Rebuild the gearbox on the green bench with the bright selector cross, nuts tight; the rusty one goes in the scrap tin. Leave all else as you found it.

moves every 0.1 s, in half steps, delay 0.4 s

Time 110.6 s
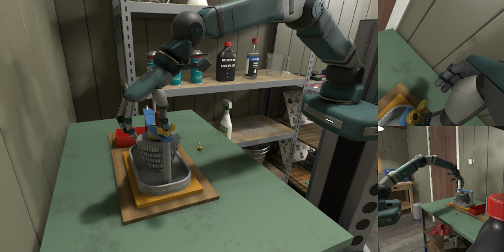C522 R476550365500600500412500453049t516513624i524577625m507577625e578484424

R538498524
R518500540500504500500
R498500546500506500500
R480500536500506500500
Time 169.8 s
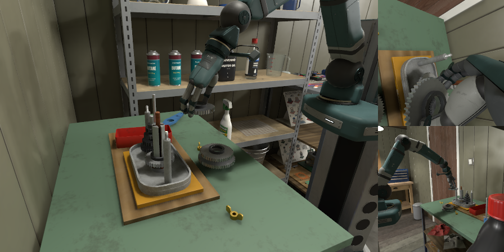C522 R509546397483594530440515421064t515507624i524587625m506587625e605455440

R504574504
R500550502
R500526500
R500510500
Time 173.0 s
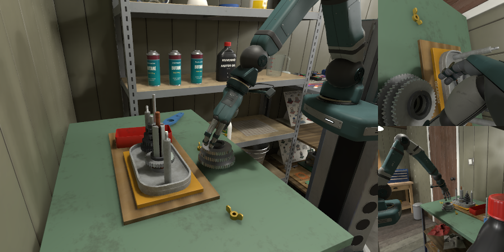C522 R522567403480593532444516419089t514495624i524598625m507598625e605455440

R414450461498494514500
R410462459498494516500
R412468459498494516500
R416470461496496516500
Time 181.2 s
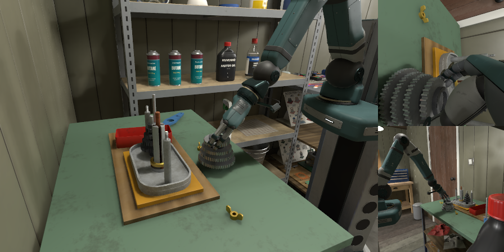C522 R525575406459587527449503414073t514504625i524590626m506592626e605455440

R500504500t500507500i500497500m500496500
Rt500499500i500501500m500501500
R500498502t500498500i500503500m500503500
R498476502t500497500i500504500m500504500
R498450500
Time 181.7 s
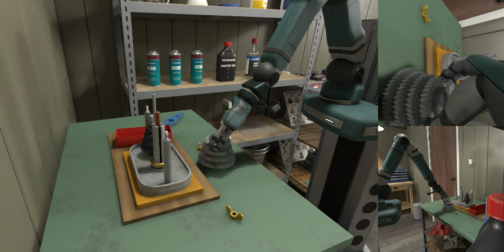C522 R525576406459587528449504414073t514503625i524590626m506592626e605455440

R496430500t500498500m500501500
R490420496t501498500i500501500
R470418486498500502500i500501500
R448422476496502504500
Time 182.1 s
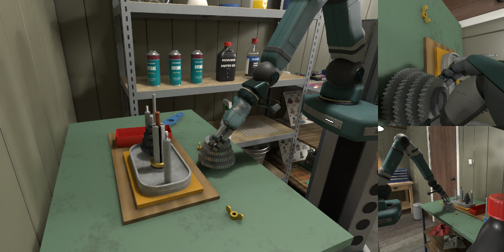C522 R525574406459587528449504414079t514501624i524593626m506595626e606455440

R428438467496502504500
R414452463496502506500
R408460459496502506500
R408464457496502508500
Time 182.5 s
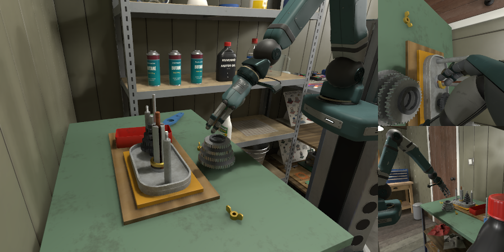C522 R522557404459587527449503414083t515498624i524595626m506596626e615451445

R410466457494500508500
R416468459496502508500
R432476467496500506500
R452486478496500504500
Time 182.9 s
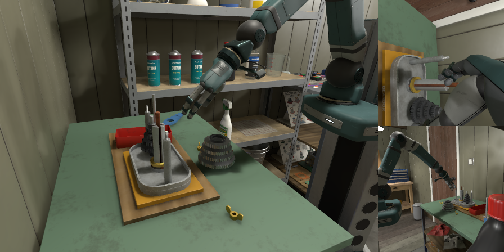C522 R504546396457586526448499415083t515498624i524596626m506596626e608454441

R470500486498500504500
R484514492
R492514496
R496508498
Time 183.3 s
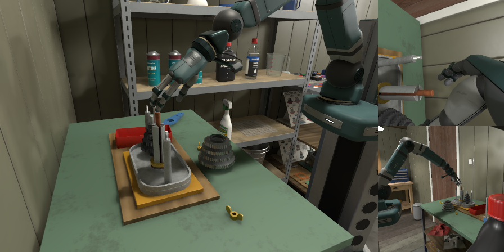C522 R486539388453585523447494415083t515498624i524596626m506596626e598460436

hold
hold
hold
R500524500t500511500i500490500m500489500
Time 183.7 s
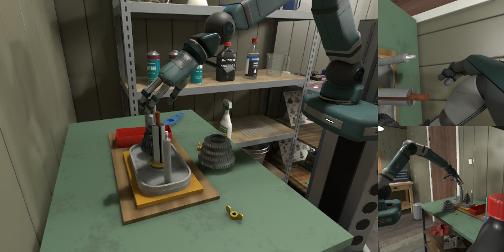C522 R482540385452585523447493415083t515498624i524596626m506596626e594463435

R500552500t500504501i499499500m500498500
R500578500t500504500i500498500m500497500
R500592500t500503500i500497500m500495500
R500600500t500502500i500497500m500495500
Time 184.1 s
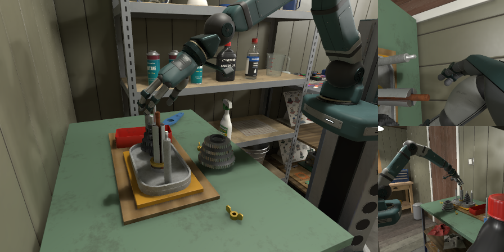C522 R482541385452585523447492415083t515498624i524596626m506596626e594464435

R500598500t500503500i500497500m500495500
R500588500t500503500i500497500
R500572500
R500550500t500500499i500501500m500498500
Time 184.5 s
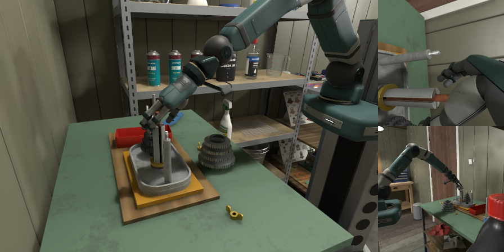C522 R482556385452585523447493415072t515504625i524591626m506590626e589468432

R500532500t500506500i500498500m500495499
R500514500t500501500i500499500m500498500
Rt500508500i500495500m500497499
Rt500498500i500499500m500503500
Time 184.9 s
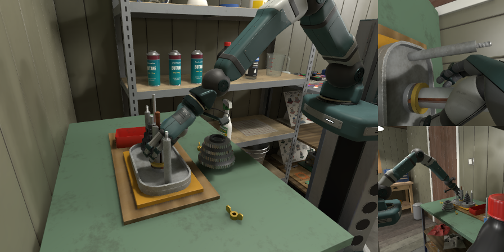C522 R481575385452585523447493415064t515507625i524587626m506586626e582476429

hold
Rt501506500i497494500
Rt502511500i497492500
hold
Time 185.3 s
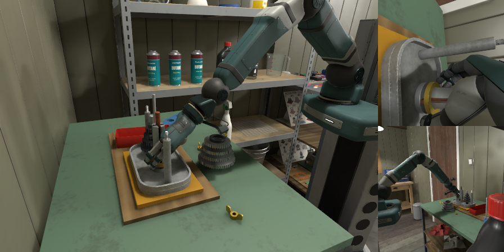C522 R481580385452585523447492415056t515512625i524584626m506582625e580478428

Ri499492499
Rt501508499i500491499
hold
Ri500493499
hold
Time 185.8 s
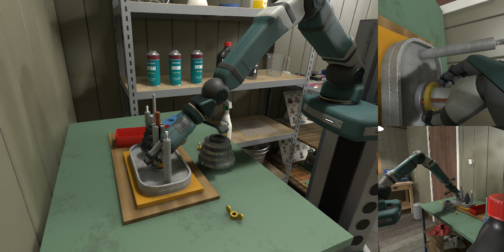C522 R481580385452585523447492415050t516517625i521580626m506585625e580478428

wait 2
R500486500
R500466500
R500440500
R500418500
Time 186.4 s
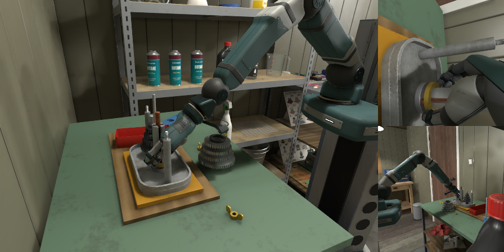C522 R481580385452585523447492415050t516518625i522579626m506585625e580478428

R500408500
R500406500
R500406500
R502406502
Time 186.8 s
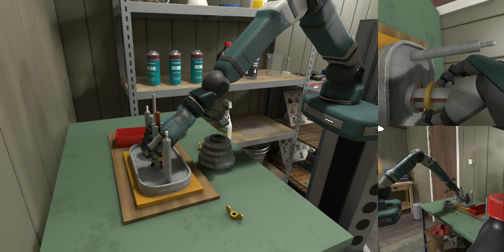C522 R481573385452585523447493415050t517518625i522579626m506585625e583475430

R508410506
R520424510
R542470522
R566516535500502500500
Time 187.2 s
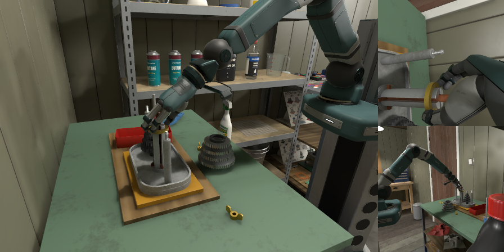C522 R481553385452585523447492415050t516518625i522579626m506585625e590467433

R580542543
R584552543
R586556545
R584554545
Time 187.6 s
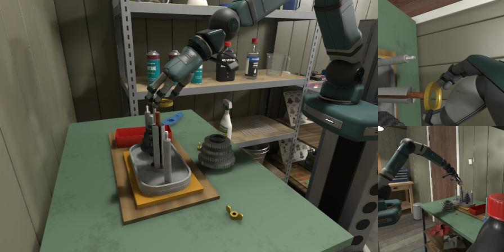C522 R486539388452585523447492415050t516518625i522579626m506585625e598460437

R582552543500502498500
R576548539
R560540530
R542532522
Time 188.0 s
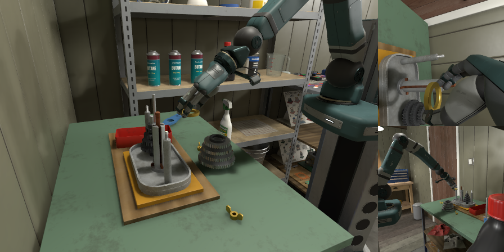C522 R504549397451584523447492416050t516518625i522579626m506585625e608454441

R522528512
R510528506
R504520504
R502510502
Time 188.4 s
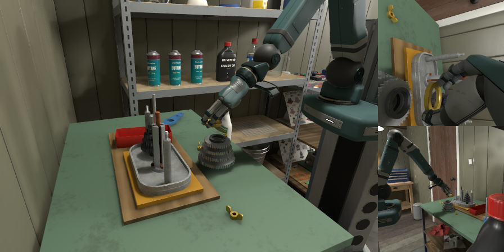C522 R520559405452585523446492416050t517518625i522579626m506585625e613451444

hold
hold
hold
R500510500502500496500
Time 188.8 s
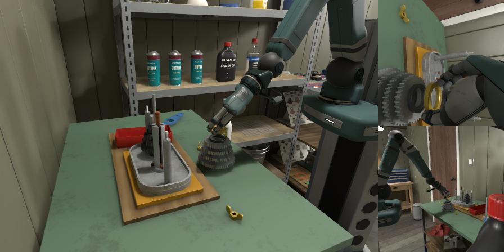C522 R524565407452585523446492416050t517518625i522579626m506585625e612452444

R500520500504500492500
R500524500504500492500
R500520500
R500512500500500498500
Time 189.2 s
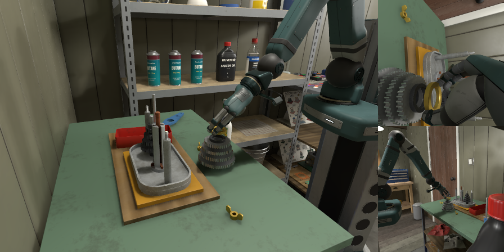C522 R524566407452585523446493416050t516518625i522579626m506585625e612452444

hold
hold
Rt501506499i500495499
R500502500t500502500i500498500
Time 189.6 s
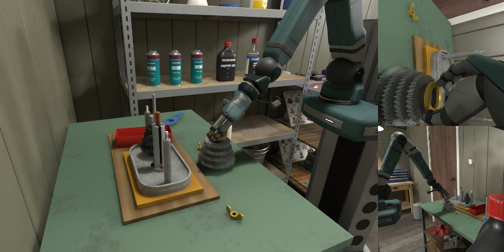C522 R524570407456586525446497416050t516518625i522579626m506585625e608453442

Rt500499500i500501500m500501500
R500496502t500497500i500503500m500504500
R500476502t500497500i500503500m500501500
R498454500m500497500
R490436496496504498500t500496500
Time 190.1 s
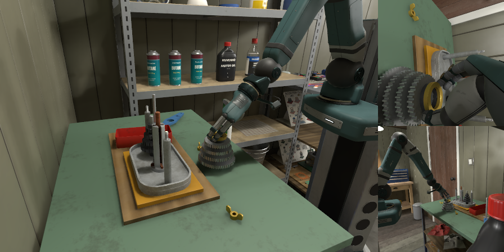C522 R524571407457587525446497416051t516517625i521580625m506585625e608454442

R478434490494508494500t499496500i501501500
R466448484492512490500i502501500
R456466480488514490500
R450474478486518488500
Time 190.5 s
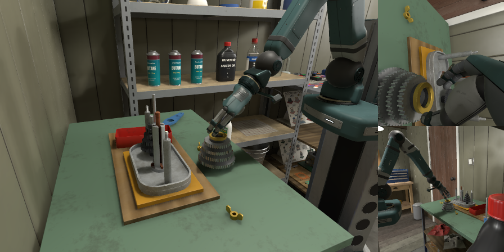C522 R524564407457587525445497416055t516514625i522583625m506585625e611452444

R448474478486518488500
R450474478486518488500
R450474476486518488500
R448474476486518490500
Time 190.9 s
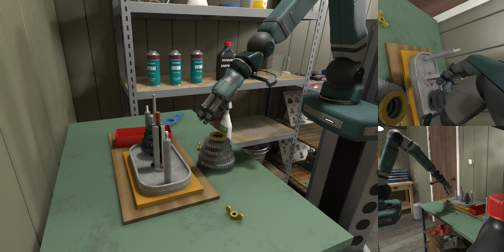C522 R516554403466591522437495422058t516511625i523584625m506584625e614451445

R448474478486518490500
R450474478488518488500
R450474478488518488500
R448474476486520490500
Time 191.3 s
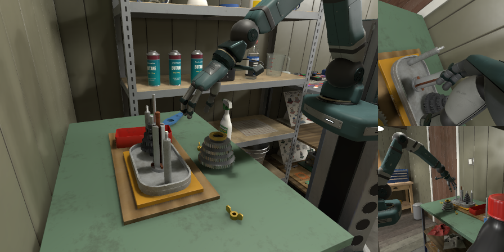C522 R506548398478596517426495433058t516510625i523584625m506584625e607454442

R448474476486520490500
R452476478488518490500
R454476480490518492500
R462482484492514494500
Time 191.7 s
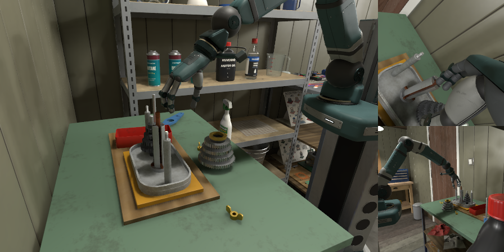C522 R495543392489599510417496444058t516510625i523584625m506584625e599459439

R472490488494510494500
R484504492496506496500
R492516496498504500500
R496516498498502500500
